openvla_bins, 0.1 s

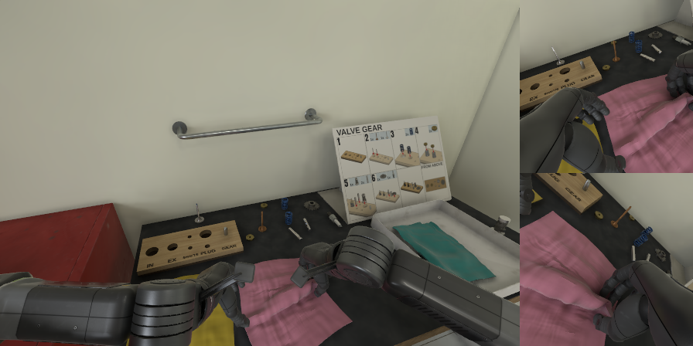R 123 255 547, 4 87 48, -32 -45 84, 21, tips 15 28 124, 21 68 125, 4 60 125, -12 49 122, -27 49 109. L -38 256 475, 44 73 51, 22 47 -86, 64, tips 15 -7 124, 21 -86 125, 4 -87 126, -13 -87 122, -28 -89 109. Base. Head 9 20. Camera 504, -2 -88 -48

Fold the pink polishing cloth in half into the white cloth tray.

128 128 128 128 128 128 11 128 129 128 128 128 128 128 127 128 128 128 128 128 128 128 128 128 128 128 128 128 170 128 128 128 128 128 128 128 128 128 128 128 128 128 128 128 128 128 128 128 128
